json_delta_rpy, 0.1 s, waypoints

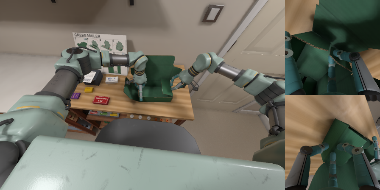R 520 -163 939, -4 44 -90, -7 90 44, 24, tips 0 -20 146, 16 13 146, -16 11 146. L 514 70 898, -5 -1 -100, 31 95 -2, 66, tips 0 10 145, 94 -52 131, -3 -4 142. Base. Head 6 56. Camera 92 7 1457, 55 6 -83, 11 -99 0

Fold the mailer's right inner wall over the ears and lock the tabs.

{"right": {"position": {"x": -2.1, "y": 0.9, "z": -14.9}, "rotation": {"roll": -7.9, "pitch": -0.4, "yaw": -0.1}, "grip": 0.18, "thumb": {"thumb_x": 0.0, "thumb_y": -0.1, "thumb_z": 0.0}, "index": {"index_x": 5.1, "index_y": -6.8, "index_z": 2.0}, "middle": {"middle_x": -3.8, "middle_y": -2.5, "middle_z": 1.2}}, "left": {"position": {"x": 2.2, "y": -0.3, "z": -2.0}, "rotation": {"roll": 0.3, "pitch": -0.7, "yaw": 0.4}, "grip": 0.35, "thumb": {"thumb_x": 0.0, "thumb_y": -7.6, "thumb_z": -4.0}, "index": {"index_x": -7.8, "index_y": 1.5, "index_z": 5.2}, "middle": {"middle_x": 6.1, "middle_y": 6.4, "middle_z": -4.9}}, "base": {"forward": 0.1, "left": -0.1, "turn_left": 0.0}}
